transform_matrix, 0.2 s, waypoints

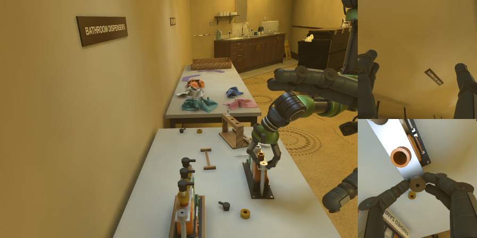R 425 -37 148, -1 0 -100, -93 36 1, 23, tips 0 -21 143, 12 17 145, -12 20 146. L 511 496 521, 96 28 -8, -25 64 -73, 126, tips 0 75 145, 12 -74 147, -12 -74 147. Base. Camera 626 766 653, 11 -92 -37, -99 -10 -7
right matrix: -0.358 -0.934 -0.011 0.425 -0.934 0.358 0.002 -0.037 0.002 0.011 -1.000 0.148; gripper: 0.023; thumb: 0.000 -0.021 0.143; index: 0.012 0.017 0.145; middle: -0.012 0.020 0.146
left matrix: 0.152 -0.252 0.956 0.511 -0.714 0.640 0.282 0.496 -0.683 -0.726 -0.083 0.521; gripper: 0.126; thumb: 0.000 0.075 0.145; index: 0.012 -0.074 0.147; middle: -0.012 -0.074 0.147
base: 0.000 0.000 0.000

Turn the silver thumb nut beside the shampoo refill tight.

right matrix: 0.191 -0.982 -0.004 0.426 -0.982 -0.191 -0.003 -0.037 0.003 0.004 -1.000 0.148; gripper: 0.022; thumb: 0.000 -0.023 0.144; index: 0.012 0.018 0.145; middle: -0.012 0.019 0.146
left matrix: 0.150 -0.254 0.956 0.512 -0.713 0.641 0.282 0.495 -0.685 -0.724 -0.085 0.521
